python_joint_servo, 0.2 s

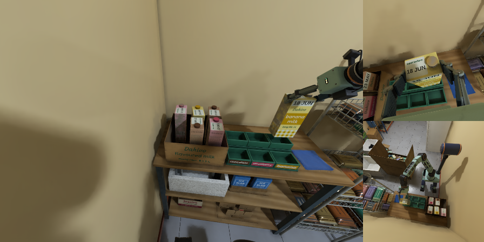R joints -72 -27 -94 89 -9 49 -29, 524 -319 314, 68 -2 -73, -1 -100 2, 88. Torso joints 180. Base. Head 4 35. Camera 9 140 553, 81 5 -58, 6 -100 0
arm.servo_j([-1.263, -0.472, -1.644, 1.550, -0.154, 0.862, -0.497])
arm.gripper.move(0.088)
torso.move(0.180)
base.move(0.000, 0.000, 0.000)
head.move(0.063, 0.619)

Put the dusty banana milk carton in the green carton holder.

arm.servo_j([-1.263, -0.479, -1.679, 1.606, -0.168, 0.780, -0.478])
arm.gripper.move(0.079)
